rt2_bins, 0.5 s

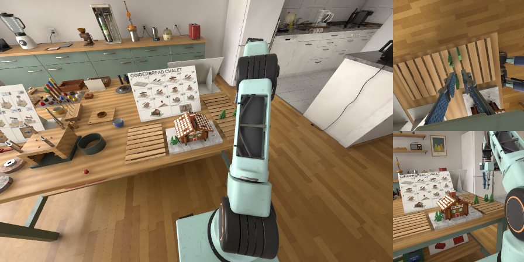R 602 -271 947, -1 1 -100, -100 -9 1, 20. Base. Camera -1 118 1387, 68 -15 -72, -21 -98 0

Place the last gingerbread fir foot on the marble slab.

0 146 109 108 128 128 128 218 128 128 128
